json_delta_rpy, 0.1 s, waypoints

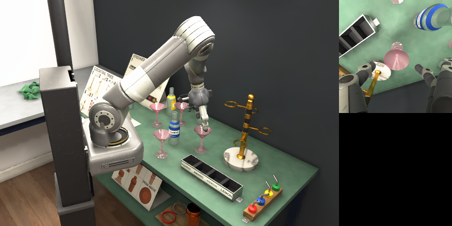R 535 176 180, 16 -7 -98, 20 98 -3, 106, tips 0 -66 176, 30 122 159, 0 64 178, -30 124 158. Base. Camera -97 -917 879, 34 81 -47, 93 -37 3

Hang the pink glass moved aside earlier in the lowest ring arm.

{"arm": {"position": {"x": 6.8, "y": -0.7, "z": -32.9}, "rotation": {"roll": 0.1, "pitch": 0.2, "yaw": 0.1}, "thumb": {"thumb_x": 0.0, "thumb_y": -0.9, "thumb_z": -0.1}, "index": {"index_x": 0.0, "index_y": 4.0, "index_z": -4.0}, "middle": {"middle_x": 0.0, "middle_y": 0.7, "middle_z": 0.0}, "ring": {"ring_x": 0.0, "ring_y": 1.5, "ring_z": -0.7}}, "base": {"forward": -0.3, "left": 0.0, "turn_left": 0.0}}
